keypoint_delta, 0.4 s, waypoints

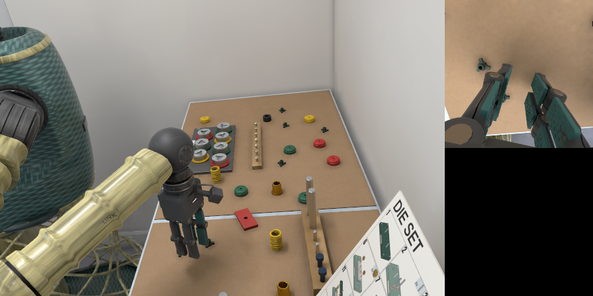R -145 614 694, 1 100 -1, -43 0 -90, 30. Base. Camera 676, -6 49 87, 99 13 0

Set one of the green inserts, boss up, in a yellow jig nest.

R482512520503500500496500504 B500500500
